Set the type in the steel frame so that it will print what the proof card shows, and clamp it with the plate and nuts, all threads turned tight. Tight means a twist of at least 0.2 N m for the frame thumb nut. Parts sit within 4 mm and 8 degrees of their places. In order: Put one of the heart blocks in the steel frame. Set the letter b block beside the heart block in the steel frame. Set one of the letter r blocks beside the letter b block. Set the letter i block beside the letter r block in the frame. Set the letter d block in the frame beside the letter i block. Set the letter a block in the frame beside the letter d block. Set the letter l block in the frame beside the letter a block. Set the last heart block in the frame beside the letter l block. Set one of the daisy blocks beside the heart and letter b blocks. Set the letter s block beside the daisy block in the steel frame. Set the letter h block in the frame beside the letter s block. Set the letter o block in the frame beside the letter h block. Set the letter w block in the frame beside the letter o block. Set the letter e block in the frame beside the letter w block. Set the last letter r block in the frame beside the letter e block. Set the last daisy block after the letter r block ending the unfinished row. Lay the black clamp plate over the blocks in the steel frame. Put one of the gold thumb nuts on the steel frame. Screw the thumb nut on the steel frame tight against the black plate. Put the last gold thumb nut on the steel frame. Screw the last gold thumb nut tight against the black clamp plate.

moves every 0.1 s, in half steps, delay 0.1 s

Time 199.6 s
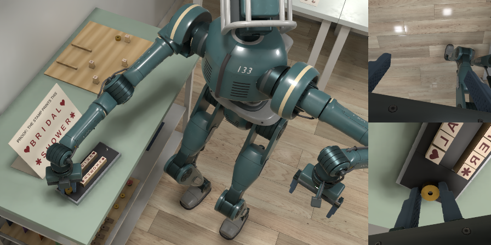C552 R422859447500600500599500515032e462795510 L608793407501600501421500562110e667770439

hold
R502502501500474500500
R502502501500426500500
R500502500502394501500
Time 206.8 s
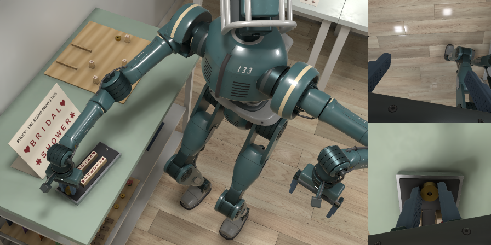C552 R423859447500600500408500538025e460792511 L608793407501600501421500562110e667770439

R500500500498618499500
R500500500498618499500e504508496
R500500500498618499500
R500498500498618499500
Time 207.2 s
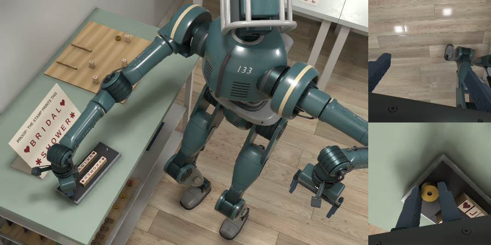C552 R423859447500600500470500595025e460794511 L608793407501600501421500562110e667770439

R500498500498620499500
R501498498498620499500
R499498497498618499500
R499498497498620499500
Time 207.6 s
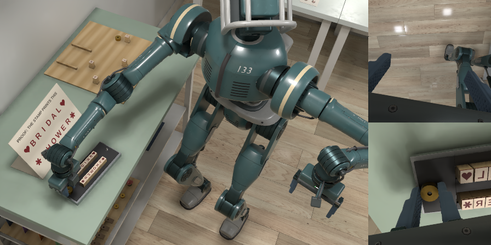C552 R423859447500600501554499584025e461794510 L608793407501600501421500562110e667770439

R499498497497620501500
R499498497497612501510
R498498499497568501509
R498498499498526499500
